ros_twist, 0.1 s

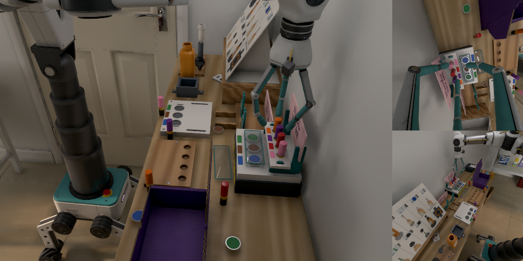R 702 -343 1057, 0 1 -100, -75 67 1, 50, tips 0 -32 200, 27 16 200, -27 16 200. Base. Camera 572 -964 1486, -8 79 -61, 99 10 1

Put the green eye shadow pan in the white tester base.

twist: {linear: {x: -0.031, y: -0.214, z: -0.055}, angular: {x: 0.00, y: -0.01, z: 0.51}}
gripper: {position: 0.016}
thumb: {thumb_x: 0.000, thumb_y: 0.136, thumb_z: -0.040}
index: {index_x: -0.157, index_y: -0.100, index_z: -0.060}
middle: {middle_x: 0.157, middle_y: -0.100, middle_z: -0.060}
cmd_vel: {linear: {x: 0.000, y: 0.000}, angular: {z: 0.00}}
